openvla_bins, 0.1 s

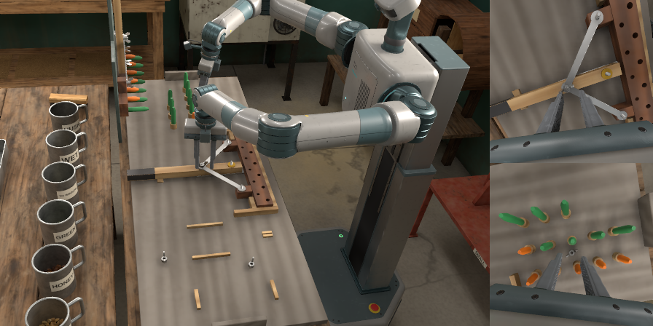R -167 -265 2032, -22 74 64, 15 -62 77, 42. L -132 4 1733, -7 77 64, 100 4 6, 36. Base. Camera 1204, 8 -76 -64

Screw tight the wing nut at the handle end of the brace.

128 128 128 128 128 128 84 128 122 135 127 125 126 71 128 128 128
